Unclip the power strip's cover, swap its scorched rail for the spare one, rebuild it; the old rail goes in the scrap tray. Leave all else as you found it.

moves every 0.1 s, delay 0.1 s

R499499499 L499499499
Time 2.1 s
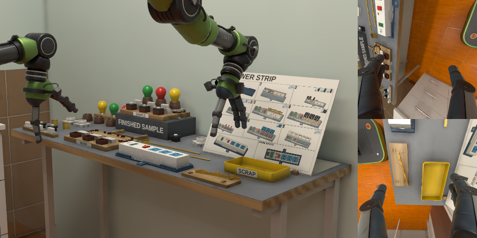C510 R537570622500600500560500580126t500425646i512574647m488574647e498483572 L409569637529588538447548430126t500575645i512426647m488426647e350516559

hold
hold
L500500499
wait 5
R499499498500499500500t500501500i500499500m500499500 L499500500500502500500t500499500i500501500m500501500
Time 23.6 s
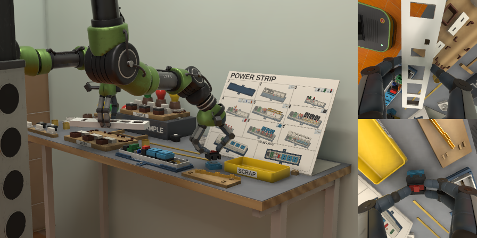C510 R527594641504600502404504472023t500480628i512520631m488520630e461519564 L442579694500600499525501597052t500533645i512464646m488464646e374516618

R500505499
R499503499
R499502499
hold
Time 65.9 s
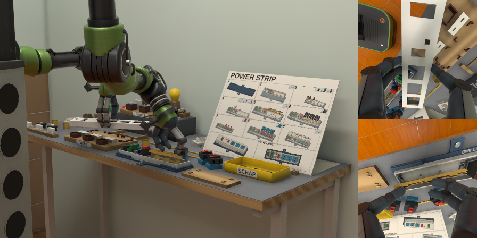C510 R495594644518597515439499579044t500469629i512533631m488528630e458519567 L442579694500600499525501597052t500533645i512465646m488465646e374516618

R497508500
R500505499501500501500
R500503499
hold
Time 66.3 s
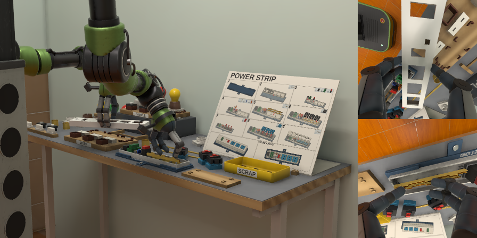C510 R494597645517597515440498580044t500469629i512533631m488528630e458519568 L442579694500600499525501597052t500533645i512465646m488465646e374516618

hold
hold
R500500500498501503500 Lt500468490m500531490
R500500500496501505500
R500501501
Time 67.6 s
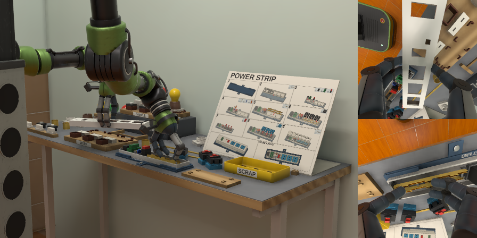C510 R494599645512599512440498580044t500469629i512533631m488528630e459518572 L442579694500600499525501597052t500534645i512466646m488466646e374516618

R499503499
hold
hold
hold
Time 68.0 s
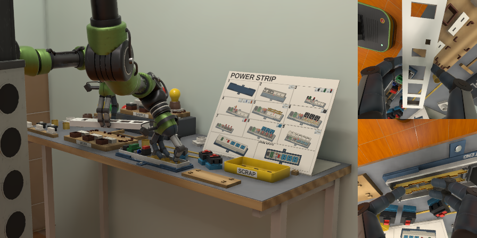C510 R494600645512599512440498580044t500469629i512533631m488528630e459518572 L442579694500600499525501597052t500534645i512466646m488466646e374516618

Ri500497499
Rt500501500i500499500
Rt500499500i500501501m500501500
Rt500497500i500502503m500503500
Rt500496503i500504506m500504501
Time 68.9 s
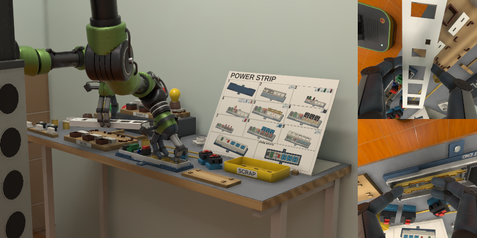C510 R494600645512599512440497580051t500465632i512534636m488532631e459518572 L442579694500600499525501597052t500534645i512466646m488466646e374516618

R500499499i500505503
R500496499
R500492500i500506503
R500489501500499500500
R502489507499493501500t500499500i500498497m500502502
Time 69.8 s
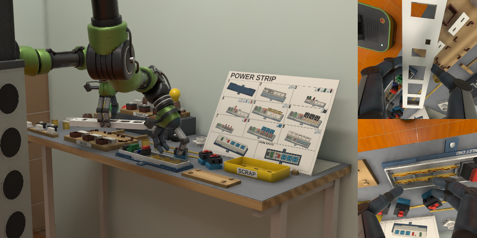C510 R496595649508599510429498570053t500464632i512535635m488534634e460518575 L442579694500600499525501597052t500534645i512466646m488466646e374516618

R515494538492465503500
R513496533493470502500
R510498525495476501500
R506499515497486500500
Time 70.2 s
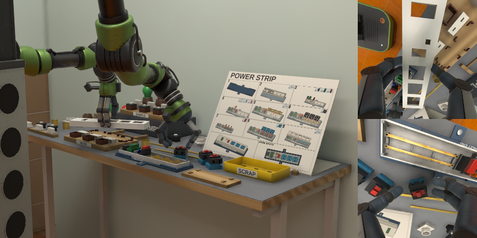C510 R501594663501600502407500536053t500464632i512535634m488534634e464514587 L442579694500600499525501597052t500534645i512466646m488466646e374516618

hold
hold
hold
R498504499501500500500t500505497i500496496m500496497
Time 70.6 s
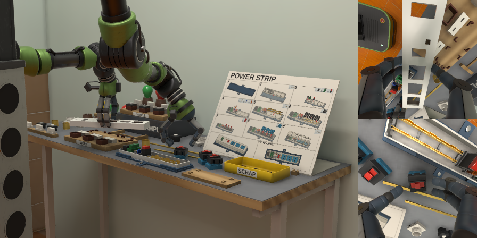C510 R503594667500600499403500524053t500464632i512535634m488534634e465512592 L442579694500600499525501597052t500534645i512466646m488466646e374516618

R498508500t500512497i500488496m500488497
R498509500t500512497
R499506500t500511499i500490499m500490499
R499503499t500505500
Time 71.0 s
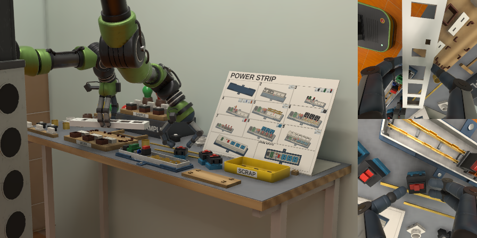C510 R503596667500600500403500524035t500474630i512526631m488526631e465512592 L442579694500600499525501597052t500534645i512466646m488466646e374516618

Rt500504500i500495500m500495500
Rt500500499i500499500m500499500
Rt500503498i500499499m500498499
Ri500499499
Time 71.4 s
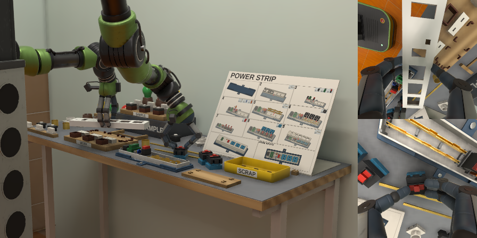C510 R502597667500600500403500524026t500478629i512521631m488521631e465512592 L442579694500600499525501597052t500534645i512466646m488466646e374516618

Rt500504499i500498499m500497499
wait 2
Ri500497499m500496498
Rt500503499
hold
Rt500504499i500496499m500495498
hold
R499499499
R499498499
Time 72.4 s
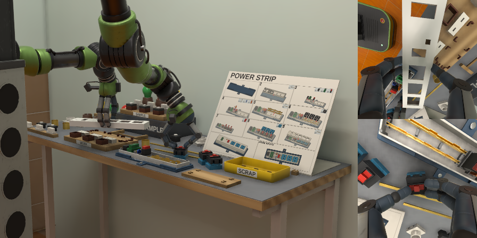C510 R503597667500600500403500524023t500480628i512521630m488521631e465512592 L442579694500600499525501597052t500534645i512466646m488466646e374516618

R500497499
R500495499t500505498
R499494499500499500500
R494493496500492500500
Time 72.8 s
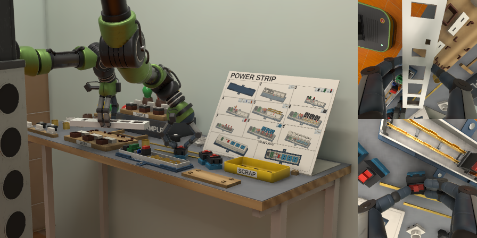C510 R503596667500600500403500524023t500480629i512520630m488520631e465512592 L442579694500600499525501597052t500534645i512466646m488466646e374516618

R488493494500484499500
R481494490500473499500
R476496488499465498500
R472498486499461498500
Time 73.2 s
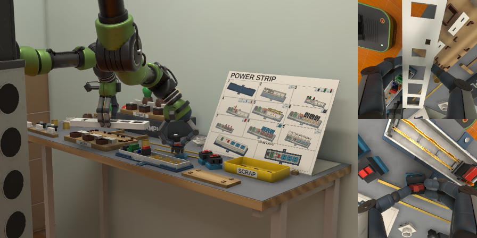C510 R499594666501600500400501507023t500480629i512520630m488520631e462514586 L442579694500600499525501597052t500534645i512466646m488466646e374516618

R472498486499460497500
R472498486500459498500
R473498486500460498500
R476500488500466498500t500506497
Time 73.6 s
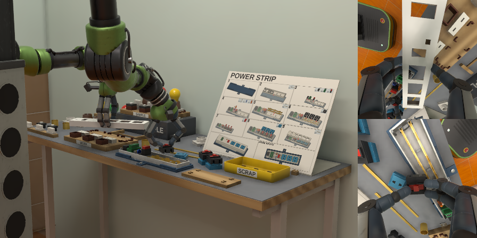C510 R490593661504600499409503459023t500480629i512520630m488520631e458518571 L442579694500600499525501597052t500534645i512466646m488466646e374516618

R481502490501473498500
R489504494501484499500
R495504497
R498503499500498501500 Lt500465488m500528492
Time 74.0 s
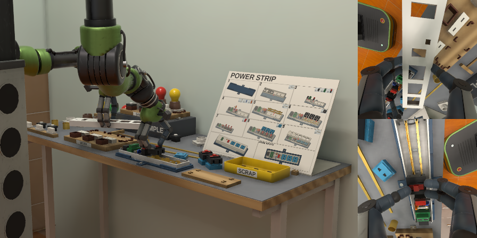C510 R483594657507600501429506429023t500480629i512520630m488520631e456520560 L442579694500600499525501597052t500534645i512466646m488466646e374516619

hold
hold
hold
R500499499499501500500
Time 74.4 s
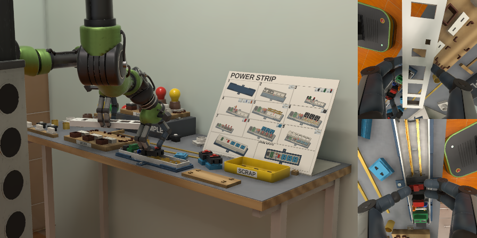C510 R482595657506600501431505428023t500480629i512520630m488520631e456520560 L442579694500600499525501597052t500534645i512466646m488466646e374516619

hold
R499500499498501500500
R499501499498501499500
R499503499498500498500
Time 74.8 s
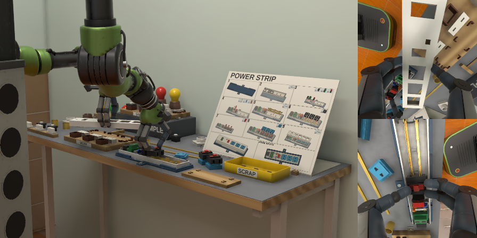C510 R482595657506600499430504429023t500480629i512520630m488520631e456519561 L442579694500600499525501597052t500534645i512466646m488466646e374516619

R499504499
R499505499499500499500
R499504499
R499503500
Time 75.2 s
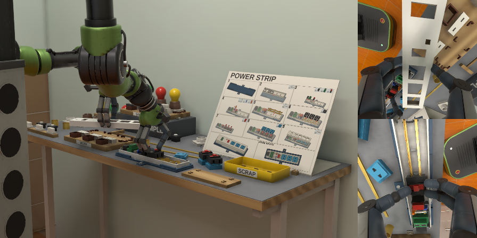C510 R482597657507600498430504429023t500480629i512520630m488520631e456519562 L442579694500600499525501597052t500534645i512466646m488466646e374516619

R498501501
R499501501
R499501500502500501500
R500502498503500503500
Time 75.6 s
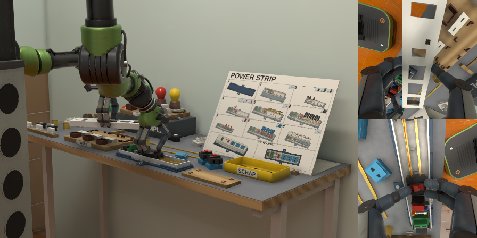C510 R482598657507600498430504429023t500480629i512520630m488520631e456519563 L442579694500600499525501597052t500534645i512466646m488466646e374516619

R501502497505500505500
R501502498
Rt500507496m500496499
hold
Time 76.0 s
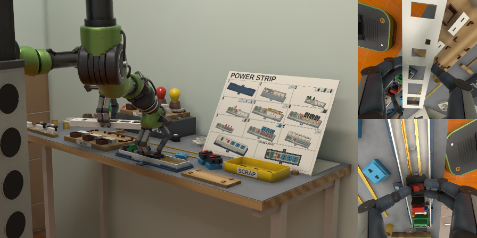C510 R482599657503600502430504429023t500480629i512520630m488520631e456519561 L442579694500600499525501597052t500534645i512466646m488466646e374516618

hold
Rt500505498i500497499m500497499
Rt500501499i500499499m500499499
Rt500499501i500501500m500501500
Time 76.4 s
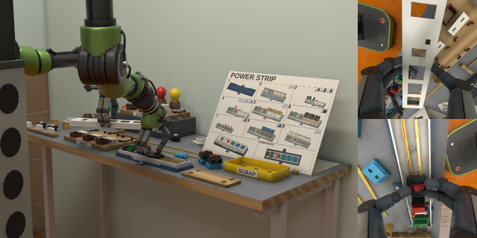C510 R482599657503600502430504429023t500481628i512521631m488521632e456519561 L442579694500600499525501597052t500534645i512466646m488466646e374516619

Rt500497501i500502500m500502500
Rt500496500i500504500m500504500
Rt500489501i500510500m500510500
Rt500489500m500509499
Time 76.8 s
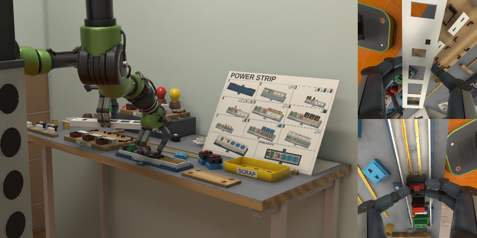C510 R482599657503600502430504429029t500477629i512524631m488524631e456519561 L442579694500600499525501597052t500534645i512466646m488466646e374516619

hold
Rt500496500
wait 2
R499497499
R499494499
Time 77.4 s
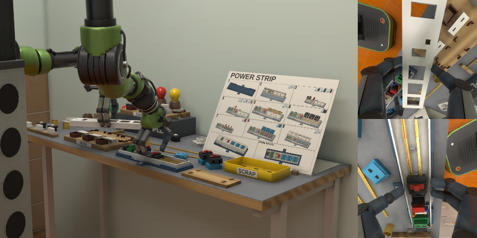C510 R482599657503600502430504429047t500468629i512531631m488532631e456519561 L442579694500600499525501597052t500534645i512466646m488466646e374516619

R499490499
R501488499500501500500
R505491501500508500500
R511494505500516500500
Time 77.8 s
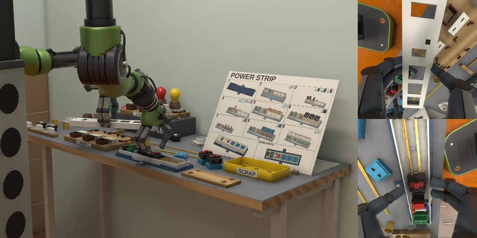C510 R482596657503600502429504429047t500468629i512531631m488532631e456520560 L442579694500600499525501597052t500534645i512466646m488466646e374516619

R518498509500526501500
R524499511499534501500
R527500513499539501500
R528500513499541501500
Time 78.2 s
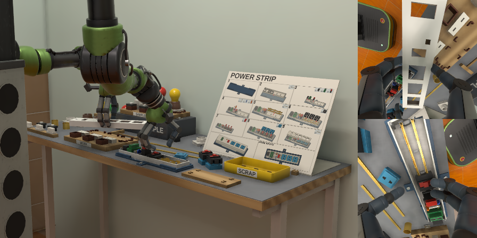C510 R488595660502600502413502451047t500468629i512532631m488532631e457519567 L442579694500600499525501597052t500534645i512466646m488466646e374516619

R528500513500541501500
R527501512500539501500
R523507510500534500500
R518513508500527500500
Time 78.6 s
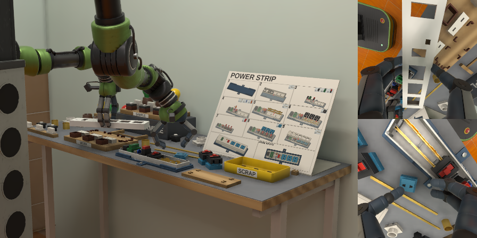C510 R498595665500600501400500500047t500468629i512532631m488532631e462515583 L442579694500600499525501597052t500534645i512466646m488466646e374516618

R511512504500516500500
hold
hold
R499499499500500500500
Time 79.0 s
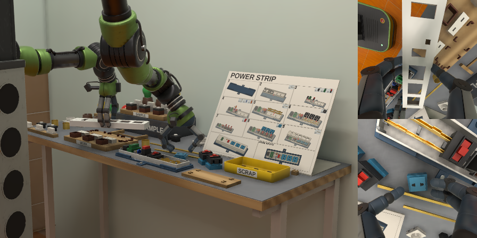C510 R503599667500600500403500524047t500468629i512532631m488532631e465511593 L442579694500600499525501597052t500534645i512466646m488466646e374516618

hold
hold
R499505500
R499511499
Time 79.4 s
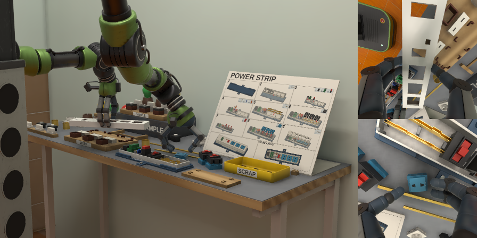C510 R503599667500600500403500524047t500468629i512532631m488532631e465511593 L442579694500600499525501597052t500534645i512466646m488466646e374516618

R498513499
R499511499
R499508499
R500506498
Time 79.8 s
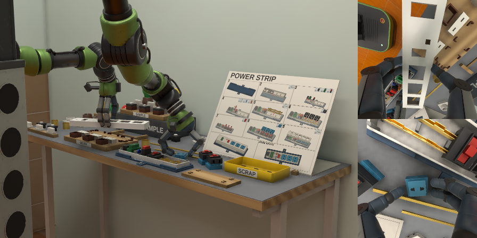C510 R503604667500600500403500524047t500468629i512532631m488532631e466510595 L442579694500600499525501597052t500534645i512466646m488466646e374516618

R500503499
hold
hold
R499499499
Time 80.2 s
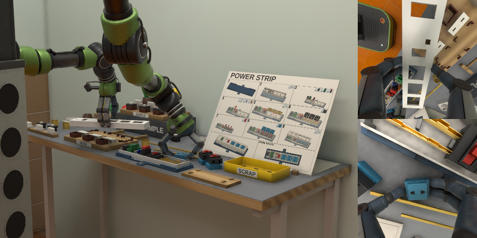C510 R503605667500600500403500524047t500468629i512532631m488532631e466510597 L442579694500600499525501597052t500534645i512466646m488466646e374516618

hold
Rt500504500i500497500m500496500
Rt500510500i500489500m500489500
Rt500502499i500499499m500498499
Rt500500501i500497500m500498500
Rt500502499i500499499m500499499
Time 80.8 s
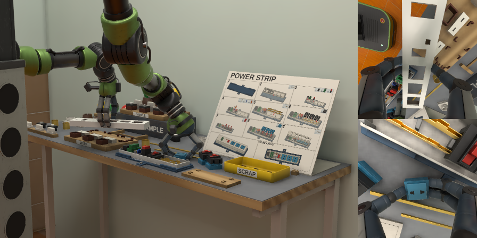C510 R503605667500600500403500524039t500471629i512528631m488527631e466510596 L442579694500600499525501597052t500534645i512466646m488466646e374516618

Rt500505498i500496498m500497499
Rt500507497i500495498m500496499
hold
Rm500496499
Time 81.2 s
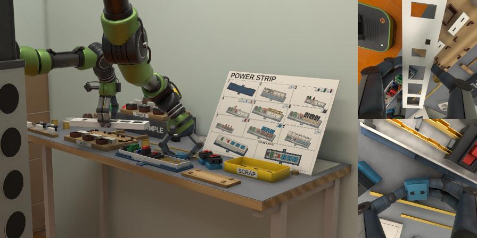C510 R503605667500600500403500524037t500473629i512527630m488527630e466510596 L442579694500600499525501597052t500534645i512466646m488466646e374516618

R499495499
R499492499
R499489499
R499487499500499500500
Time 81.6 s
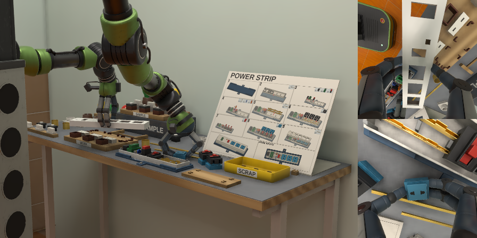C510 R503604667500600500403500524037t500473628i512527630m488527630e466510596 L442579694500600499525501597052t500534645i512466646m488466646e374516618

R494481497500493500500
R488476494500484500500
R481478490500473500500
R476485487500465500500 Lt500465487i500529492
